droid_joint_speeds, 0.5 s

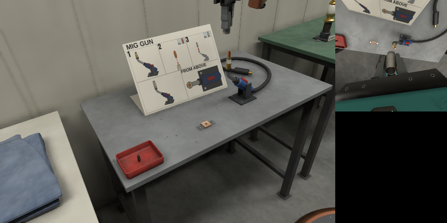R joints -10 5 76 0 99 167, 681 108 339, 0 0 -100, 39 -92 0, 24. Camera 33 687 577, 74 -37 -57, -49 -87 -8

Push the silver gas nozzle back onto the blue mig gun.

[0.02, -0.04, 0.25, 0.00, -0.21, -0.02, 1.00]
